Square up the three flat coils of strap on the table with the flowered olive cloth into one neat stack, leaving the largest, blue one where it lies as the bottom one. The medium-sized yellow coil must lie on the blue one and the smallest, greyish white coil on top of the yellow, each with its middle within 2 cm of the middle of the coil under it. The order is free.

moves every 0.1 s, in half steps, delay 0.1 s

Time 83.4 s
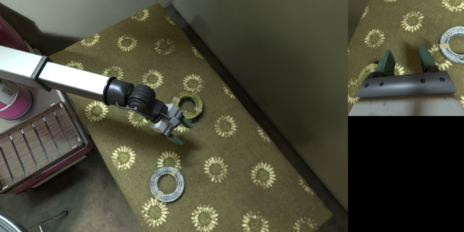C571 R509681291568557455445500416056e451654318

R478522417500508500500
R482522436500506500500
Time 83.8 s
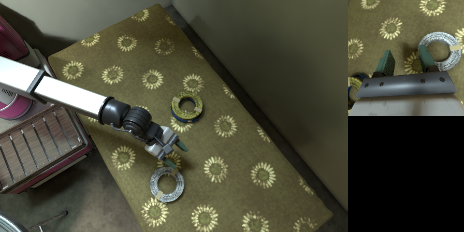C571 R505686275566557451441500420056e449659307

R496502489
hold
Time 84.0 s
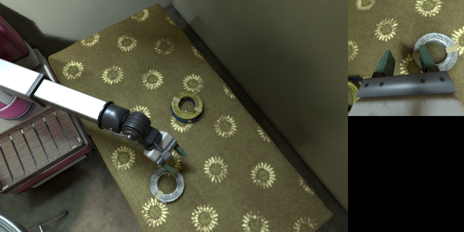C571 R505687273566558451441500420056e449659306

hold
R499498498
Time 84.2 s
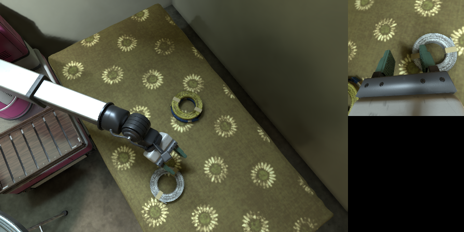C571 R505687273566557451440500420056e449659306

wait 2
R499502490
R501508478
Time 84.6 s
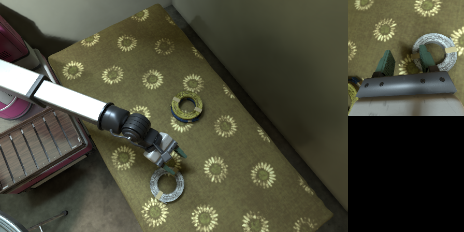C571 R505687273566557451440500420056e449660305

R505522466
R506532462
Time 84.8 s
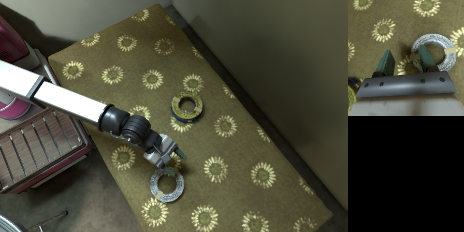C571 R505689270566558451440500420056e450661302

R505538466500502500500
R501536478
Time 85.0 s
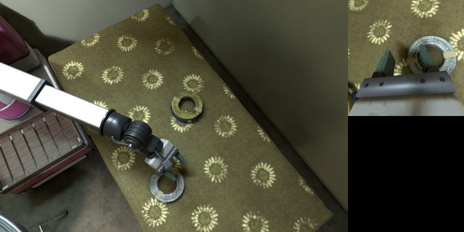C571 R506692266566557451440500420056e450665299

R501526489
R499516496
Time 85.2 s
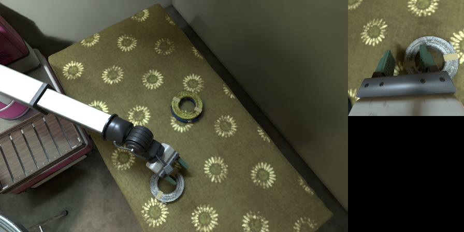C571 R506696265565558451440500420056e451667299

R499506498
hold
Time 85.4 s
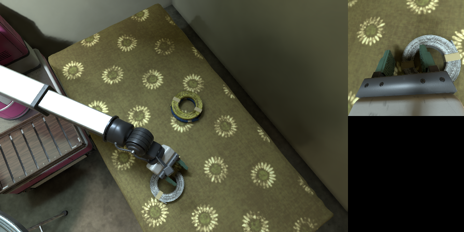C571 R506698265565558451440500420056e451669298

R499496498500500500460
hold
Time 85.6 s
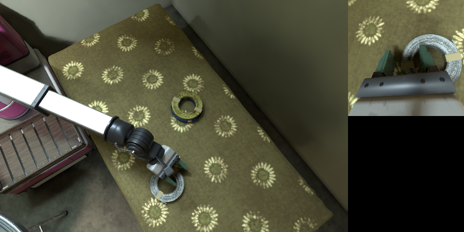C571 R506698265565557451440500420056e451669298

hold
R497498499
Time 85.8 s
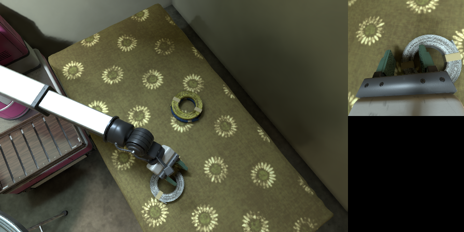C571 R506698265565557451440500420038e451669298

hold
hold
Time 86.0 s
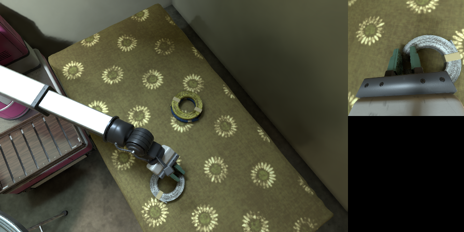C571 R506698265565557451440500420020e451669298

hold
R498488501500500500495
R498474501
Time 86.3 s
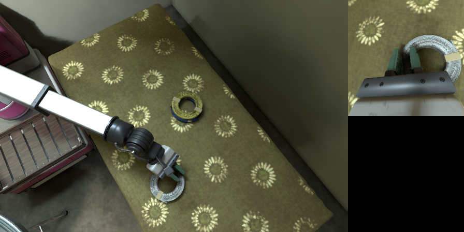C571 R506698265565557451440500420020e451669298

R500456506
R503444509
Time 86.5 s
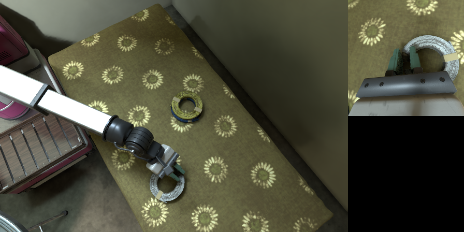C571 R506695265565558451440500420019e451667298

R503450514
R503468514
